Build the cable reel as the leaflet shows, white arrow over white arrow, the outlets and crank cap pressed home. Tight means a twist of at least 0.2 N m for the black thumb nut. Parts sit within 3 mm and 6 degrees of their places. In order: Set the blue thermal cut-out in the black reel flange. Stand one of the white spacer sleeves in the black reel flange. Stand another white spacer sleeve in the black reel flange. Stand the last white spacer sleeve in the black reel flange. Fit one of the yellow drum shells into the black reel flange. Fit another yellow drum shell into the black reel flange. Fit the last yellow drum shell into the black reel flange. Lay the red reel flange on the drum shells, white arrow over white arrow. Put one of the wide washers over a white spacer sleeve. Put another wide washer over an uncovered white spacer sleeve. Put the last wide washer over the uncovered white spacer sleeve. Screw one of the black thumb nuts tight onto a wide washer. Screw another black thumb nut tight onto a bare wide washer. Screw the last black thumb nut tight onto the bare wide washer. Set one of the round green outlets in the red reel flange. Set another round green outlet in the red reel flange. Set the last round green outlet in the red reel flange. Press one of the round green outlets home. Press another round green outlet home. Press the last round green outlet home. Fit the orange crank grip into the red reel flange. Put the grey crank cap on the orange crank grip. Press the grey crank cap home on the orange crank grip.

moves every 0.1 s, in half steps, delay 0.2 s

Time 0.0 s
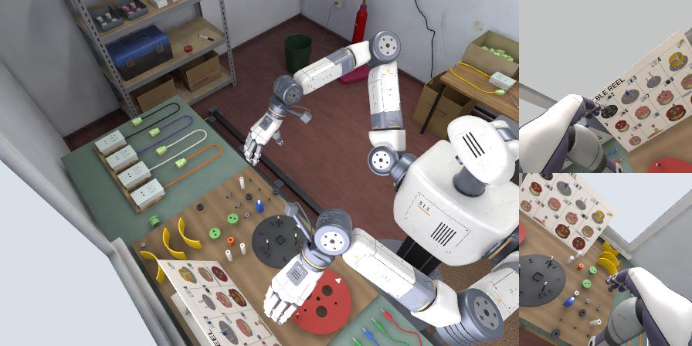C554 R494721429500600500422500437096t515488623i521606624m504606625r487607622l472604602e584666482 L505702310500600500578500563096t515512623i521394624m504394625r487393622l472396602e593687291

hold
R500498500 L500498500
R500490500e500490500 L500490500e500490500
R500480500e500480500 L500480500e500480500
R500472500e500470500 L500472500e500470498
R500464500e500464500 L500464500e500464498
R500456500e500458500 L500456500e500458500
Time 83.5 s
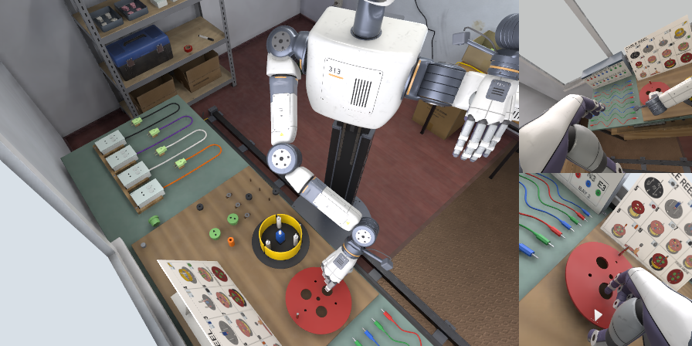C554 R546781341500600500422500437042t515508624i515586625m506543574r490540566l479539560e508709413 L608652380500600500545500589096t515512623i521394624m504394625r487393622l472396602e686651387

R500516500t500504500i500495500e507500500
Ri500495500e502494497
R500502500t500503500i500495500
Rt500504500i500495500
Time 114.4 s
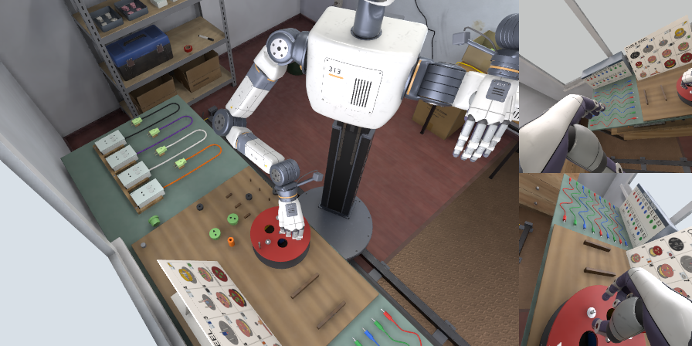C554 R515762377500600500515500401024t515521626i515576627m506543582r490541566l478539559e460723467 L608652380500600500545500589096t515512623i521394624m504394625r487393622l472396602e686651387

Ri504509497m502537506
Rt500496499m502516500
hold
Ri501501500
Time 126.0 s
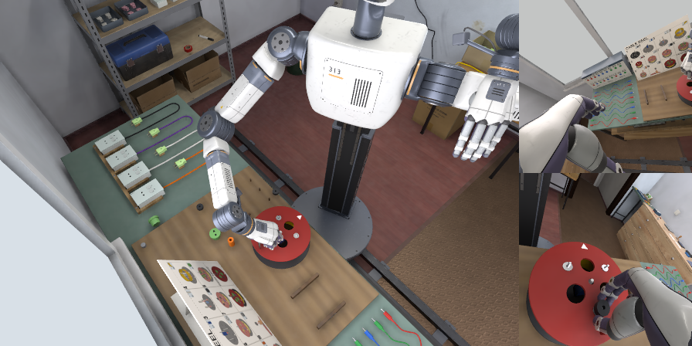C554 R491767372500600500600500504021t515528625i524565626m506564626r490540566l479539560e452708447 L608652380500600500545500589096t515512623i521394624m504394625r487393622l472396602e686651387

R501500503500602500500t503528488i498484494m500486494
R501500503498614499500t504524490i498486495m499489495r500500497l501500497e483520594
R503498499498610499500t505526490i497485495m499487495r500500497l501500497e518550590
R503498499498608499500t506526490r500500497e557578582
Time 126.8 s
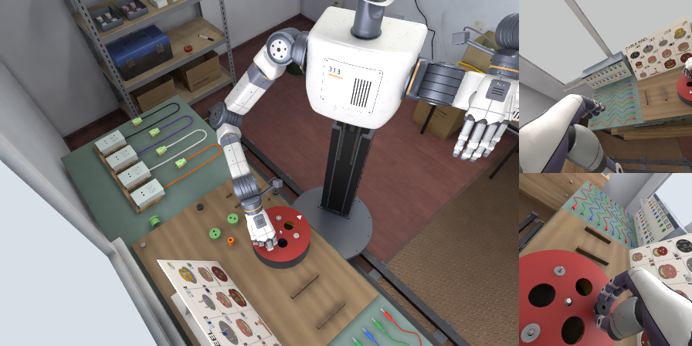C554 R491767373500600501531501405018t514530624i524564626m506563625r491540561l479539555e457722472 L608652380500600500545500589096t515512623i521394624m504394625r487393622l472396602e686651387

R499498497499500502500t501495500i500506500m500506500r500500501
R500500500500440500500t502495500i500504500m500503500r500500502l500500502
R497502501500402500500t502497500i499502500m500501500e425442473
R496500500500392500500r499500502l500500502
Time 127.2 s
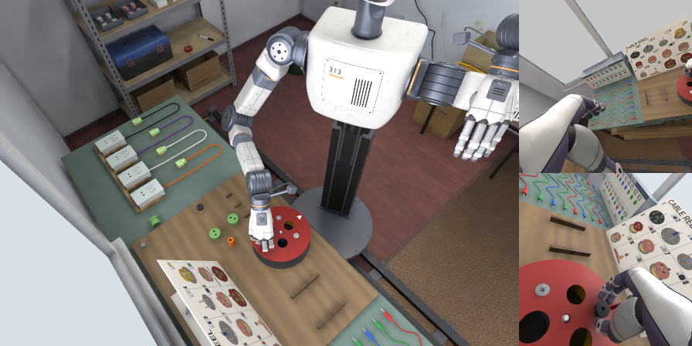C554 R492767372500600500508500400029t513525624i525569626m506569625r491540563l479539557e466729475 L608652380500600500545500589096t515512623i521394624m504394625r487393622l472396602e686651386

R498500499500392500500t501500500
R498498499500388500500r500501501
R501498498501384498500t500506500i500494500m500496501e501474413
R503498499501386498500
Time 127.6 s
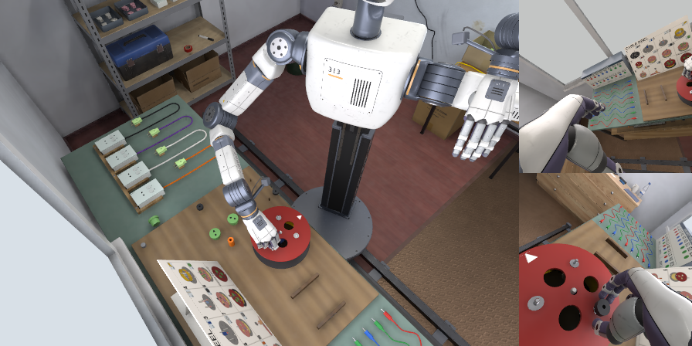C554 R491768373498600500576501435031t515523624i524570626m506569625r490540565l479539559e453717467 L608652380500600500545500589096t515512623i521394624m504394625r487393622l472396602e686651386

R503498499501402498500t500505500i500494500m500495500
R498498499501442498500t500505500i500500499m500494500
R500500500501494498500t500503499i500497499m500498499
R499500502500554500500t500513496i499492498m500494497r500500498l500500499
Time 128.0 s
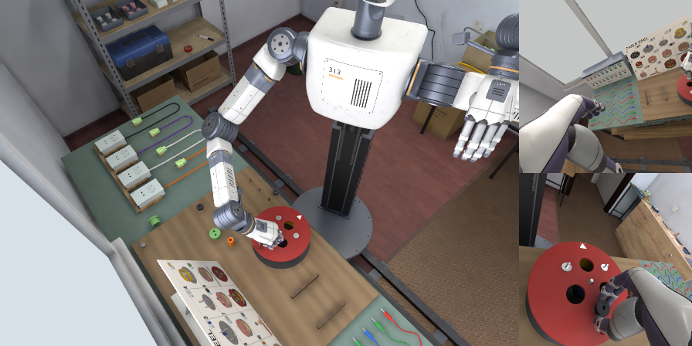C554 R491767372499600499600501503022t515528625i524565626m506565626r490540566l479539559e454712449 L608652380500600500545500589096t515512623i521394624m504394625r487393622l472396602e686651386

R499502502500596500500t501520493i498488497m500491495r500500497l501500497
R499500502500614500500t502521493m499490496
R500500500500614500500t503522492i498488496m499489495r500500497l501501497
R501500498498612499500t503524491i498487496m499487495r500500497e529544578
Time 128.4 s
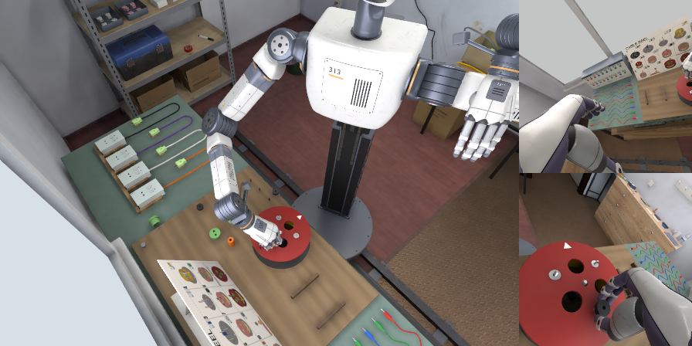C554 R491767373499600500592501461018t514531624i524563625m507565625r491540564l479539557e453714456 L608652380500600500545500589096t515512623i521394624m504394625r487393622l472396602e686651386

R499498497498610499500t502516495i499491498m500492497r500500499l500500499e556560564
R499498497500612500500t500504499i500498500m500498500r500500501l500499501
R499498497499600502500t500499500i500502500m500502500r500500502
R498498499499562502500t500497500i499504500m500504500
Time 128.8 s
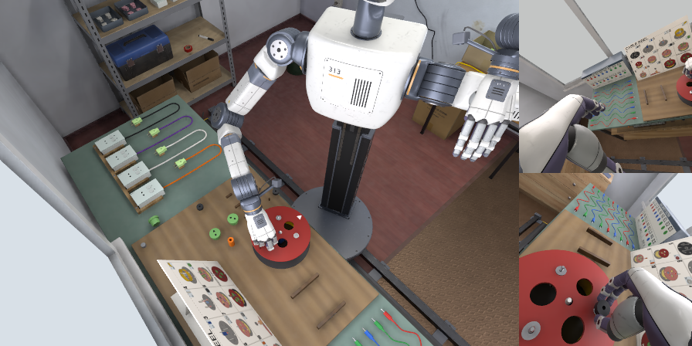C554 R491767373500600501535500406018t514530624i524563626m506564625r491540561l479540555e458723472 L608652380500600500545500589096t515512623i521394624m504394625r487393622l472396602e686651386

R498500499499510502500t500497500i499505500m500505500
R498502499502450501500
R500504500502408501500
R497500501500394500500t501499500i500501500r500500501l500500502e430440460
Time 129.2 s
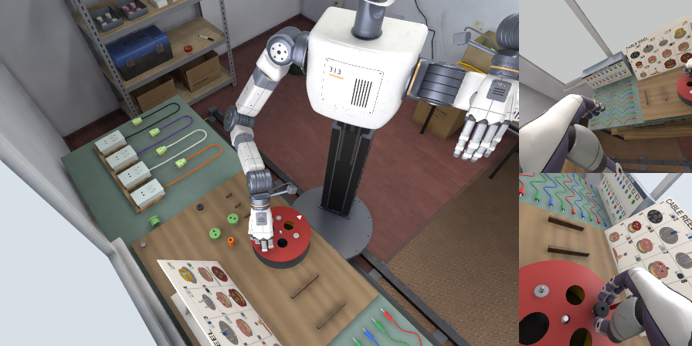C554 R491767373500600500506500400027t514526624i523568626m506569626r491540563l479539556e468730476 L608652380500600500545500589096t515512623i521394624m504394625r487393622l472396602e686651386

R498500499501390498500t501498500r500500502
R501498498501388498500
R501498498501384498500t500505500i500494500m500494500r499500502l500500502
R503500499499384497500t500505500
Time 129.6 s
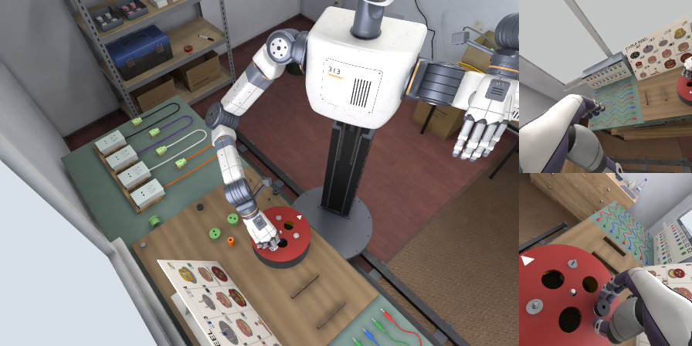C554 R491767373499600500573501432030t515525624i523569626m506570626r491540564l479539558e454719468 L608652380500600500545500589096t515512623i521394624m504394625r487393622l472396602e686651387

R502498501499396497500t500505500i500494500m500494500
R500498500501434498500t500504500i500499499m500494499
R500498500503474499500t500505499i500495499m500497499
R499498502500494500500t501515495i499489497m500493497r500500498l500501498
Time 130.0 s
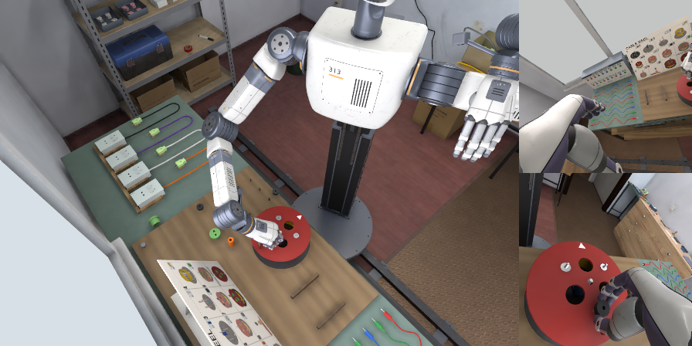C554 R491767372500600499600500502021t515529624i524565626m506564626r490540566l479539560e454712450 L608652380500600500545500589096t515512623i521394624m504394625r487393622l472396602e686651386

R499500502500498500500t502523491i498485495m500489494r500500497l501500497
Rt501518493i498488496m500491495l501501497
Rt502520493i498487496m500490495r500500497l501501497
R500498500500512500500t502524491i497486495m500488495r500500497
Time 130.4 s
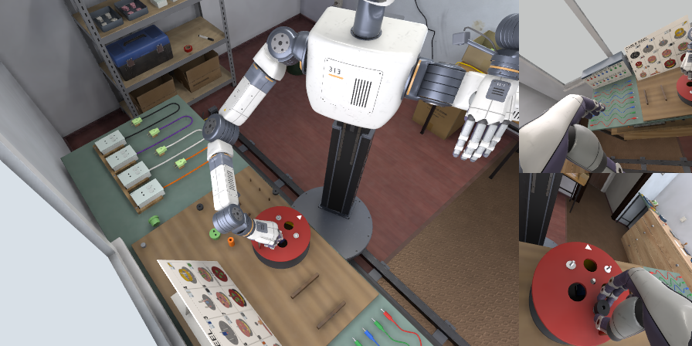C554 R491767372500600500600500508017t515531624i524564626m506563625r490540564l479539557e455711446 L608652380500600500545500589096t515512623i521394624m504394625r487393622l472396602e686651386

R499498502500550500500l500500498
R499498502500590500500t503525490i497485495r500501497l500500498
R499498502499610502500l500500498
R500498500499614502500e498528592
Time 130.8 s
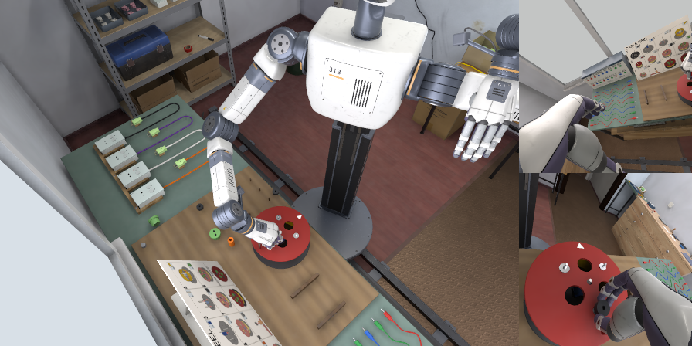C554 R491767372500600500599500483017t515531624i524563625m506563625r490540560l479540554e454713450 L608652380500600500545500589096t515512623i521394624m504394625r487393622l472396602e686651387

R502498501498612499500r500501498l500501498e530548583
R500498500498610499500t502519493i498489496m499491496e553560569
R501498498499612502500t501507498i499496499m500497499r500499500l500500501
R501498498499606502500t500499500i500501500m500501500r500499501
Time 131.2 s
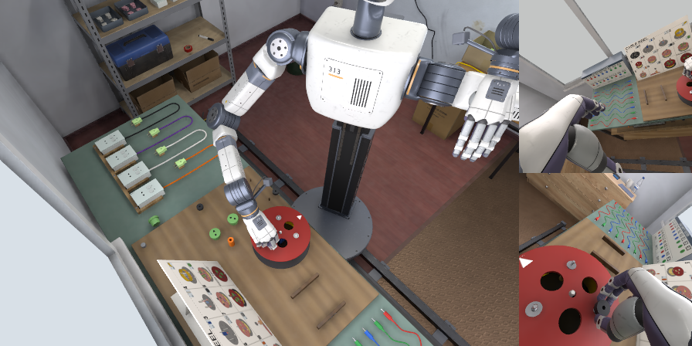C554 R491767373500600501556501417017t515531624i525563625m506563625r490542558l478541552e455720468 L608652380500600500545500589096t515512623i521394624m504394625r487393622l472396602e686651387

R499498497497570501500t500497500i500504500m500503500
R498498499499524502500t501496500i500505500m500505500
R500500500502462501500t501495500i499506500m500506500r500500502l501499502
R500502500502414501500i499503500m500504500l501498503e429450481
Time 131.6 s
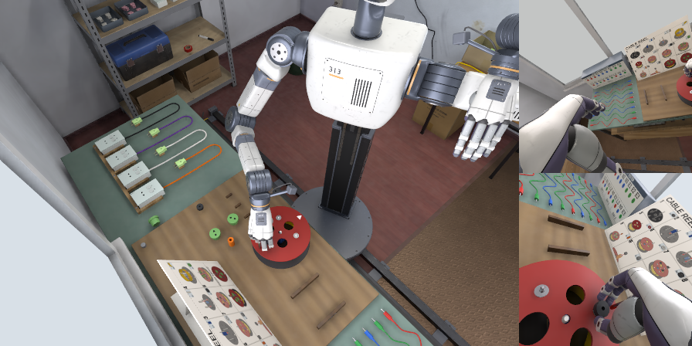C554 R491767373500600500499500400023t514527624i525566625m506565625r490541558l478541553e469731476 L608652380500600500545500589096t515512623i521394624m504394625r487393622l472396602e686651386

R496500500500392500500t500498501r500501504l501498503
R498500499498390499500r500500504l500499503
R498500499499390497500t500501500r500500503l500500502e469460433
R501500498501386498500t500506500i500495500m500495500r500499503l500501503
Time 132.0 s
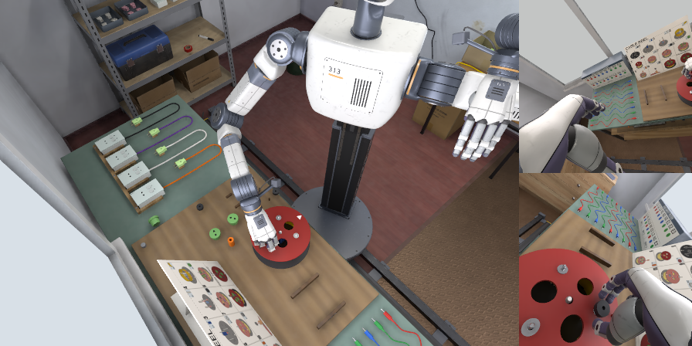C554 R491767373499600501555501416032t515523624i524570626m506570625r490541562l479538556e458722472 L608652380500600500545500589096t515512623i521394624m504394625r487393622l472396602e686651387

R503498499501384498500
R501498498501388498500t500505500i500494500m500495500r500500502
R500498500501424498500t500505500i500494500m500495500
R500498500500472500500t500505500i500499500m500495500
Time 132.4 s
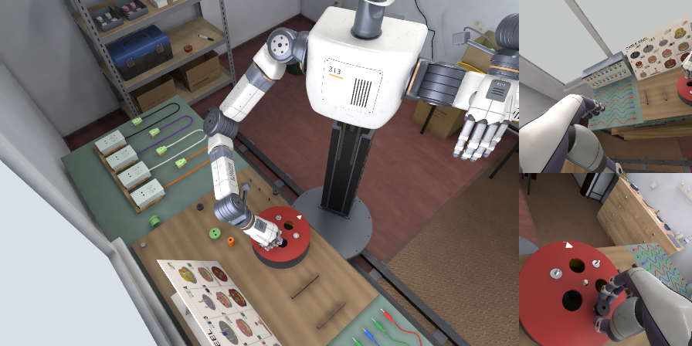C554 R491767373499600500599501483023t515528625i524566626m506566625r490540565l479539560e454715455 L608652380500600500545500589096t515512623i521394624m504394625r487393622l472396602e686651386

R499500502500534500500t500501500i499497499m500499500
R499500502500584500500t501510497i499492498m500496498r500500499l500500499
R498500503500608500500t503521492i498487496m500491495r500500497l500500497
R499500502500614500500t505529488i498484494m499487493l501500497
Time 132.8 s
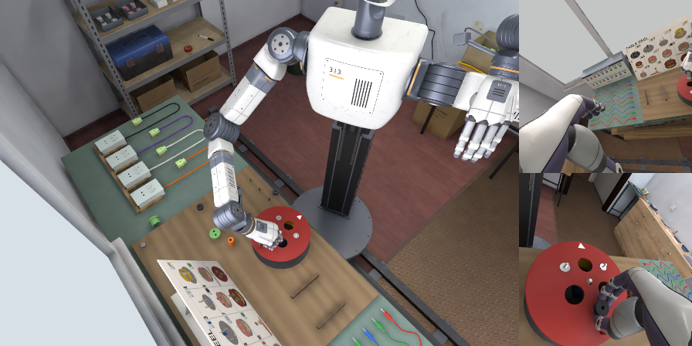C554 R491767372499600500599501487020t514529625i524565626m506563626r490540566l479539560e455713449 L608652380500600500545500589096t515512623i521394624m504394625r487393622l472396602e686651386

R502500501498612499500t505527489r500500497
R503498499498610499500t505523492i497486496m499489496l501500498e528540568
R503498499497610501500t502510498i498495499m500496499r500500499l500500499
R503498499499610502500t501500500i500501500m501501500r500500501l499500501
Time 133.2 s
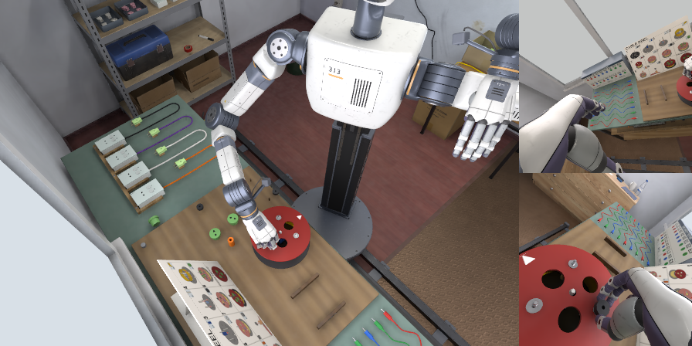C554 R491768373500600501559501419016t513531624i525563625m506562624r490540563l479539557e454719468 L608652380500600500545500589096t515512623i521394624m504394625r487393622l472396602e686651387

R501498498497580501500t501498500i500503500m501503500r500500502
Rt501496500i500505500m500505500
R501500498500474500500t502495500i500506500m500506500l501500501
R501500498502422501500t503495500i500504500m500504500r500500502l501500501
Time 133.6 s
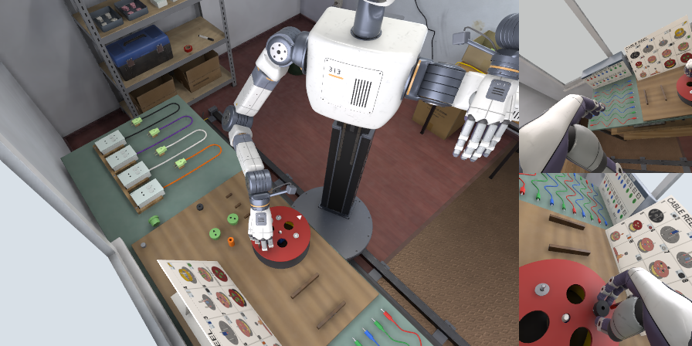C554 R491767373500600500499500400022t512528624i524566626m507565625r490540564l478539557e466729475 L608652380500600500545500589096t515512623i521394624m504394625r487393622l472396602e686651386

R497500501500396500500t502497500l500500502e426438467
R496500500500390500500t501500500i499500500
R498498499501388498500l500500501
R499498497501386498500t500503500i500496500m500498500
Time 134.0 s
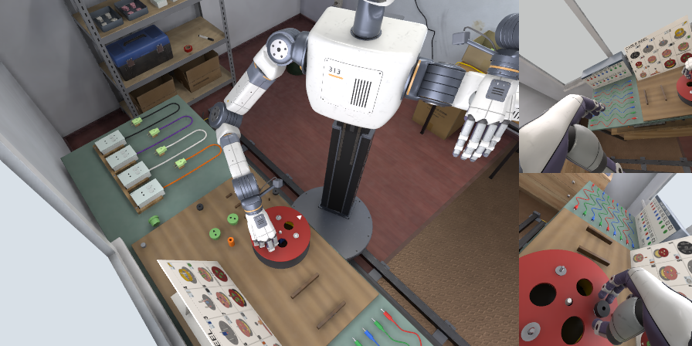C554 R491767373499600501552501414032t515523624i524570626m506570625r490540565l478539559e457722472 L608652380500600500545500589096t515512623i521394624m504394625r487393622l472396602e686651386

R502498497499386497500t500505500i500494500m500496500
R501498498499386497500t500505500i500494500m500496501
R500498500499416497500t500505500i500493500m500496500
R500498500501460498500t499500500i500498500m500495500
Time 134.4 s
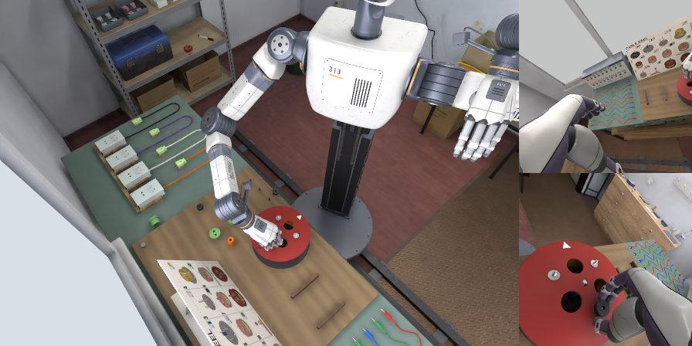C554 R491767373499600500598501479024t515527624i524566626m506567625r490540566l478539559e452713456 L608652380500600500545500589096t515512623i521394624m504394625r487393622l472396602e686651386

R502500501502520501500m500494500
R499500502502576501500t500502500i499496499m500499500
R498500503500606500500t502515496i499491497m500496497r500500499l500500499
R496500502500614500500t504525492i498487496m499491495r500500497l501500497
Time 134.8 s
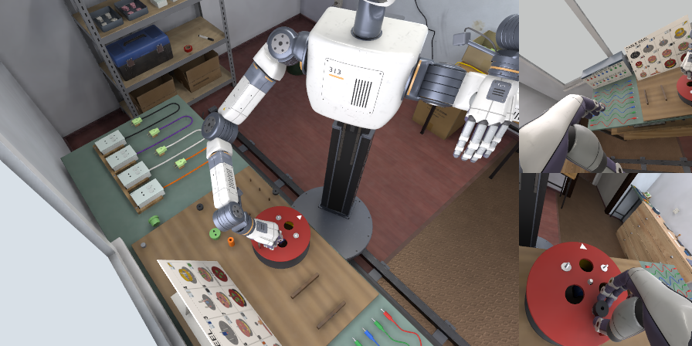C554 R491767372499600500600501491022t514527625i524564626m507563626r490540566l478539559e454711448 L608652380500600500545500589096t515512623i521394624m504394625r487393622l472396602e686651386

R500500500498614499500t505530488i497484494m499486493e515542588
R501500498497610501500t504527490m499486494e544558576
R501498498499612502500t502513497i499493498m500494498
R501498498499612502500t500499500i501501500m500501500r500500502l499500501e581564537
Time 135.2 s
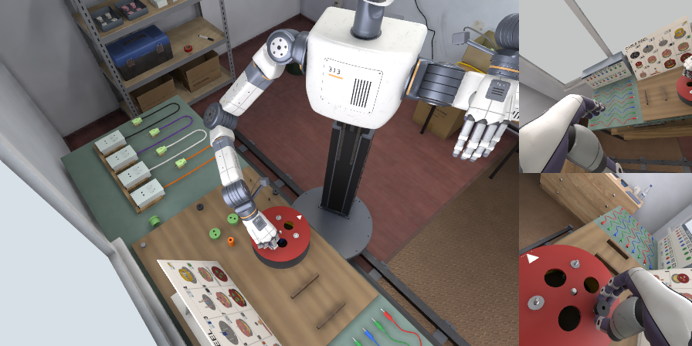C554 R491767373500600501562501422018t514530624i524562626m506563625r491540563l479539557e453717466 L608652380500600500545500589096t515512623i521394624m504394625r487393622l472396602e686651387

R498498499497586501500t500497500i501503500m500503500
R498498499497544501500t500496500i500505500m500505500r500500501l500500501
R499500497499486502500t501495500i499508500m500506500r500500501l500500501
R500502500502428501500i499505500m500503500l501500501
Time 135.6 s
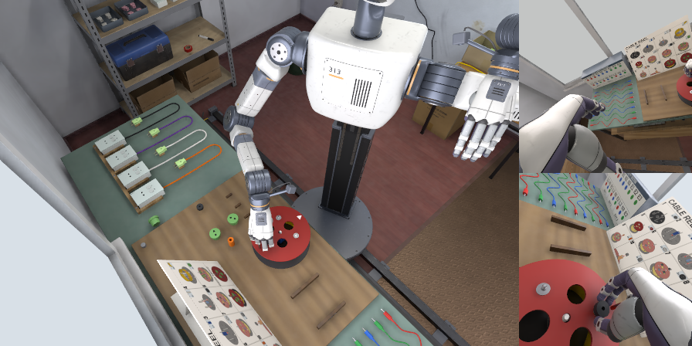C554 R491767373500600500499500400023t514527624i525565626m506566625r491540565l478539558e467730476 L608652380500600500545500589096t515512623i521394624m504394625r487393622l472396602e686651386

R497502501502396501500t501499500m500501500l500500501
R497500501500392500500l500500501e438442453
R498498499501390498500r499500501l500500501
R501498498501386498500i500499500
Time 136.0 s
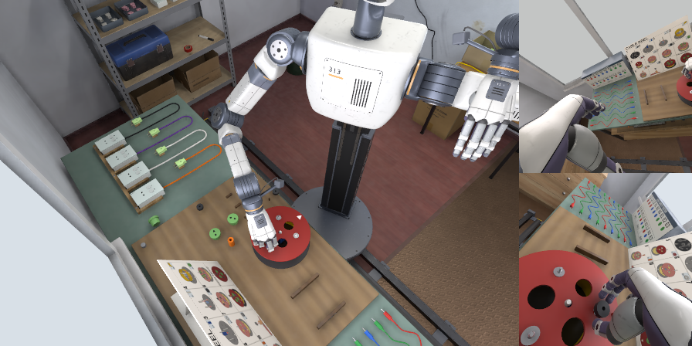C554 R491768373499600501548501412032t515523624i524570626m506570625r491540565l479539559e458723472 L608652380500600500545500589096t515512623i521394624m504394625r487393622l472396602e686651386

R501498498499384497500t500506500i500494500m500495500
R503498499499384497500
R501498498499408497500t500505500i500494500m500495500
R501498498501452498500t500505500i500499500m500495500
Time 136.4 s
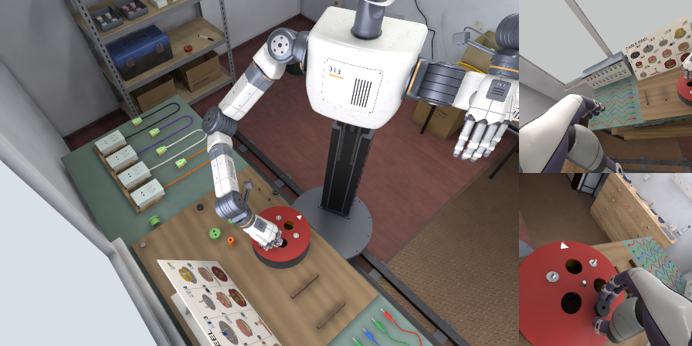C554 R491767373499600500597501475025t515527625i524567626m506567625r490540566l478539560e453715457 L608652380500600500545500589096t515512623i521394624m504394625r487393622l472396602e686651387

R500498500500508500500t500500499i500497500m500499500
R499500502500564500500t500511497i499493498m500496498r500500499l501500499
R499500502500600500500t501519493i498489496m499493496r500500497l501500497
R499500502500614500500t503522493i498488496m499491496
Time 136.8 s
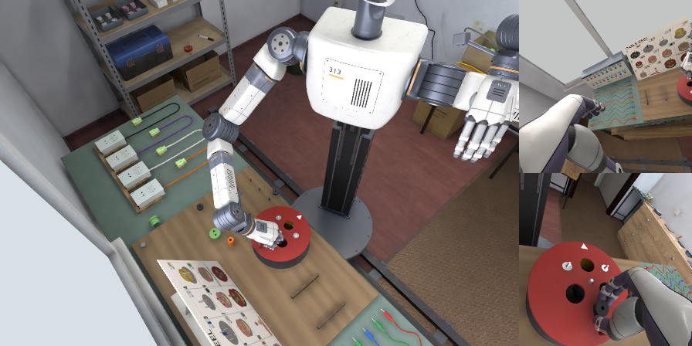C554 R491767372499600500600501494021t515528625i524565626m506564626r490540566l478539559e455712448 L608652380500600500545500589096t515512623i521394624m504394625r487393622l472396602e686651386

R500498500498614499500t504523492i498487496m500491496r500500497l501500497e511536587
R501498498498610499500t505524491i498485495m500490496r500500497e540554575
R501498498500610500500t503514496i498492498m500494498r500500499l500500499
R501498498500612500500t500501500i499500500m499500500r500500501l500500501e580564542
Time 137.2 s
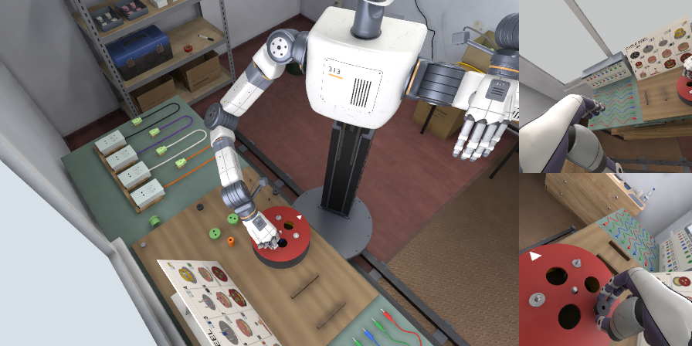C554 R491767373500600500565501424017t513531624i525564626m506563624r490540562l479539556e454718466 L608652380500600500545500589096t515512623i521394624m504394625r487393622l472396602e686651387

R501498498499594502500t500498500i499503500m499502500r500500502
R501498498499554502500t500497500i500504500m500504500
R501500498500498500500t501497500i500505500m500505500
R501502498502440501500m500503500
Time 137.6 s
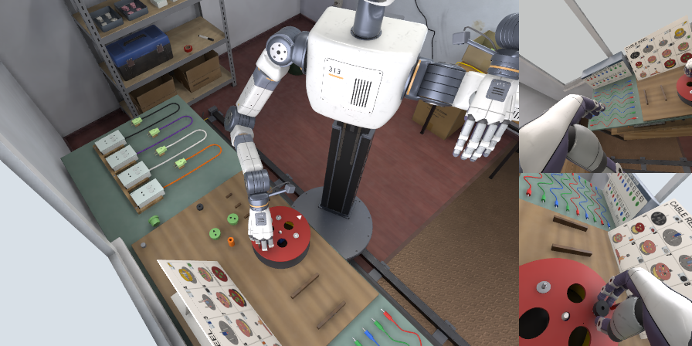C554 R491767373500600500501500400022t512528624i524566626m505564625r490540563l479539557e468730476 L608652380500600500545500589096t515512623i521394624m504394625r487393622l472396602e686651386

R498502499502402501500
R497502501500392500500
R497500501501390498500t500499500m500501500r500500501l500500501e452450441
R500500500501388498500t501499500l500500502
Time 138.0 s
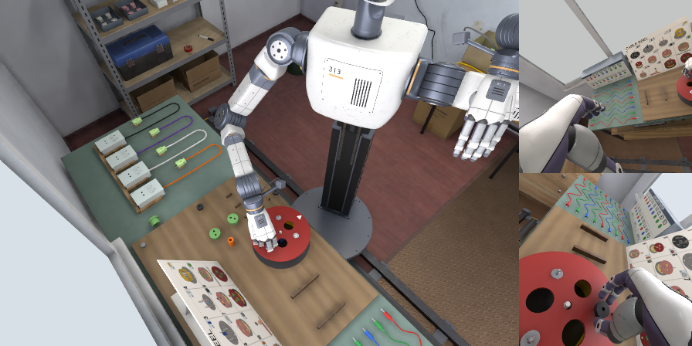C554 R491767373499600500545501411028t513526624i524570626m505568625r490540563l479539557e460725473 L608652380500600500545500589096t515512623i521394624m504394625r487393622l472396602e686651386

R504498498499384497500t502505500i500494500m501497501r500501503l500500503
R503498499499384497500r500501502
R501498498501400498500i500493499m501496500
R501498498501440498500t500499500i500493500m500495500
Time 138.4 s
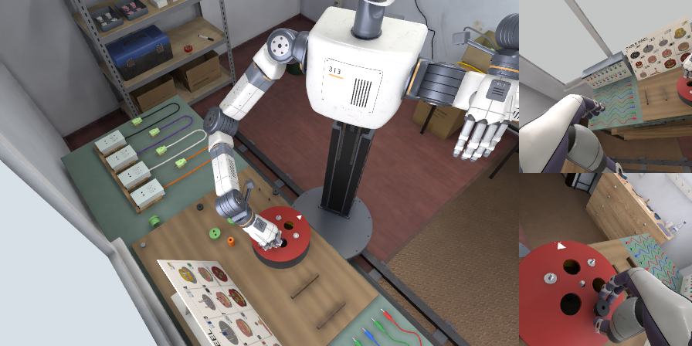C554 R491767373499600500596501470024t515528624i524567626m506567625r490540566l478539559e454716459 L608652380500600500545500589096t515512623i521394624m504394625r487393622l472396602e686651386

Ri499498500m500495500
R501498503500496500500m500495500
Rt500510498i499493498m500497499r500500499l500500499
Rt501521494i499488496m499494496r500500497l501500497
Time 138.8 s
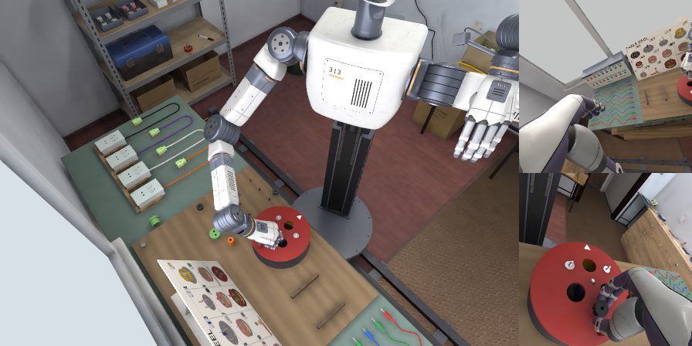C554 R491767372500600500600500507021t515527625i524564626m506562626r490540566l478539560e456712447 L608652380500600500545500589096t515512623i521394624m504394625r487393622l472396602e686651386

Rt503529490i498485495m499489494
R499500502502516501500t503526490i497485495r500500497l501501497
R499500502502558501500t503519494i498488496m500492496r500500497
R499500502500596500500i498488496r500500497l500500498
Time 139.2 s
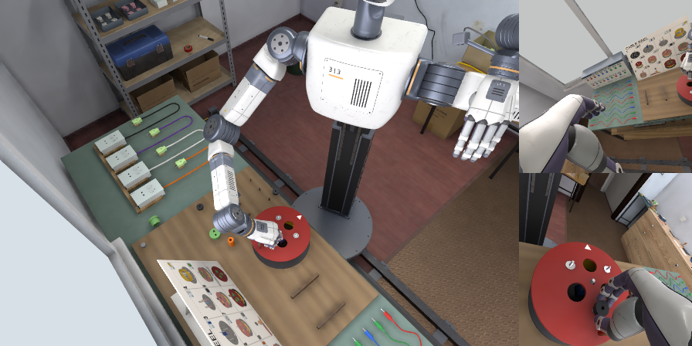C554 R491767372500600500600500506017t514530624i524563626m506561625r490540563l479539557e456712447 L608652380500600500545500589096t515512623i521394624m504394625r487393622l472396602e686651386

R499500502498612499500t504520493i498487496r500500497l500500498
R499500502498612499500t504523491i497486495m500490495r500500497l500500498
R500500500500610500500t505525491i497485495m500488495l500501498e516534575
R503500499500610500500t503517495i498490497m500492497l500500499
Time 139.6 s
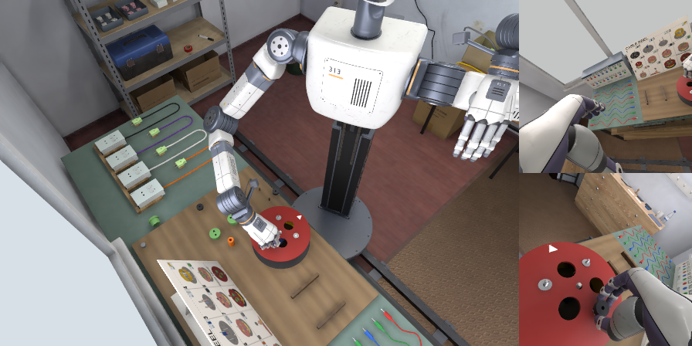C554 R491767373500600500581501442017t514530624i525563626m506562625r490540560l479540554e454716461 L608652380500600500545500589096t515512623i521394624m504394625r487393622l472396602e686651387

R503500499499612502500t501504499i500498499m499498499r500500501l500500501
R503498499497600501500t500498500i500502500m499502500
R500498500497562501500t501497500i500504500m500504500
R501500498500512500500t501494500i500508500m500506500r500500501l500500501
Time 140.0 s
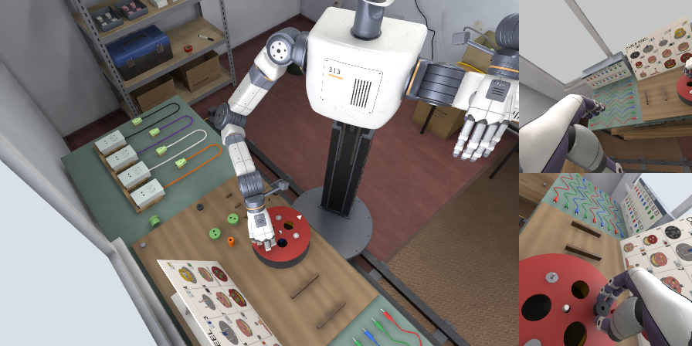C554 R491767373500600501516501401019t513529624i525563626m506563625r490540559l478540554e460725474 L608652380500600500545500589096t515512623i521394624m504394625r487393622l472396602e686651386

R501502498502450501500t502495500i499506500m500506500r500500503l500500502
R498502499502408501500i499503500m500503500r500500504e430446476
R496500500500392500500t501500500m500501500l500500502
R498500499498390499500i500499500r500500502
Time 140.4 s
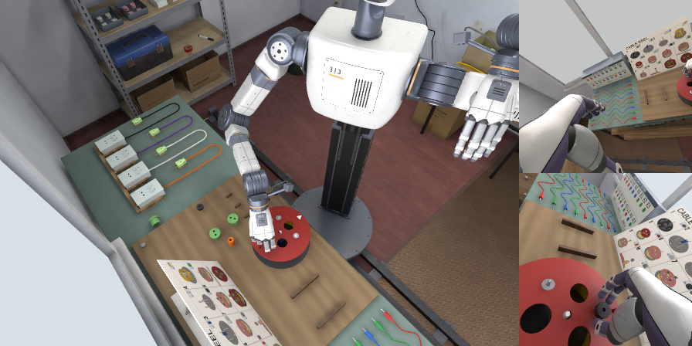C554 R491767373500600501523501403032t514523624i524571626m506569625r490540562l478540555e463727474 L608652380500600500545500589096t515512623i521394624m504394625r487393622l472396602e686651386

R498498499498388499500r500500502l500500502
R500498500501386498500t500505500i500494499m500495500r500500502l501499503e497472415
R503498499501386498500i500494499
R503498499501394498500t500504500i500494500m500495500
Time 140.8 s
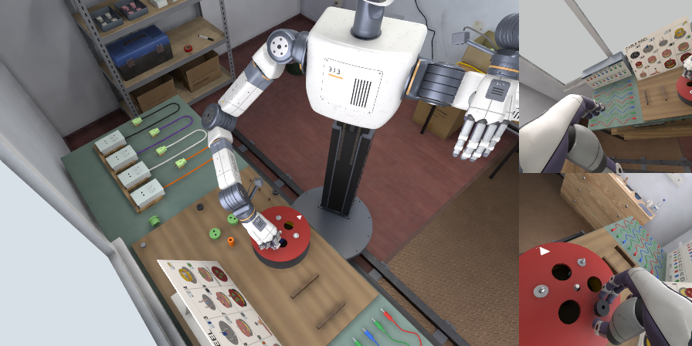C554 R491767373499600500586501448031t515524624i524570626m506569625r490540565l478540558e452716464 L608652380500600500545500589096t515512623i521394624m504394625r487393622l472396602e686651386

R501498498501432498500t500504500i500496500m500495500
R500500500500482500500t500499500i500501500m500495500
R499500502500544500500t501507498i499497499m500498499
R499500502500590500500t502517495i498491498m500494497r500500498l500500498
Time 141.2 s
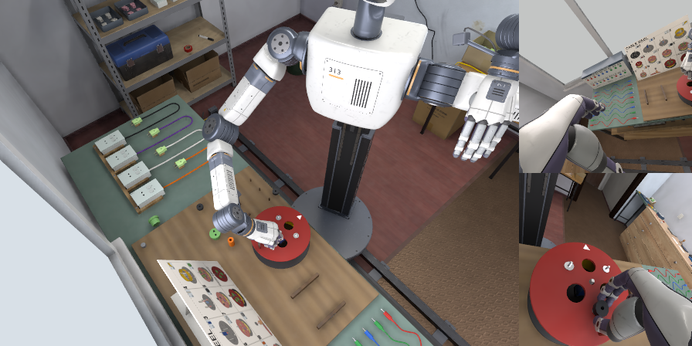C554 R491767372500600500600500505021t515528625i524564626m506563626r490540566l479539560e455712447 L608652380500600500545500589096t515512623i521394624m504394625r487393622l472396602e686651386

R499500502500610500500t503526491i498488496m500490495r500500497
R501500503500614500500t504527490i498487495m499488494l501500497
R502500501498612499500i498486495r500500497e523542583
R503500499498612499500t503520494i498489497m500490496e550558570
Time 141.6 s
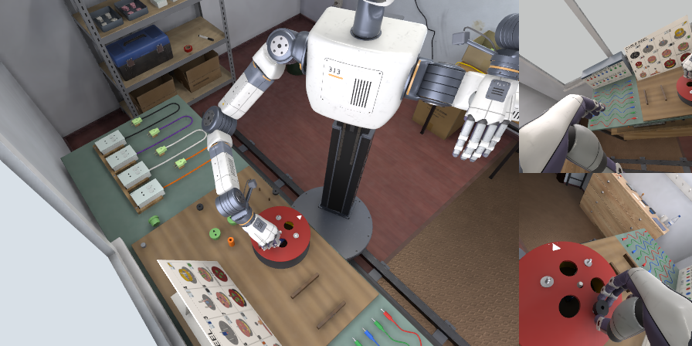C554 R491767372499600501584501446018t514530624i524564625m506563625r490540564l479539558e453715459 L608652380500600500545500589096t515512623i521394624m504394625r487393622l472396602e686651386

R503498499500612500500t501507498i499496499m501497499r500500501l500500501
R503498499499606502500t500499500i500502500m501502501
R503498499497572501500t500497500i500504500m500504500
R501498498497526501500t501497500i500505500m500505500
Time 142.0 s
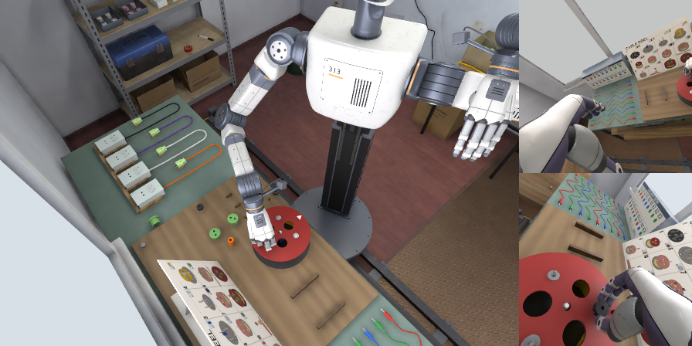C554 R491767373500600501520501402019t513529624i524564625m507563625r491540563l479539557e461725473 L608652380500600500545500589096t515512623i521394624m504394625r487393622l472396602e686651386

R501500498500462500500
R500502500502414501500t501499500e430450479
R496500500500394500500m500502500
R497500498498390499500r500500501l500500501
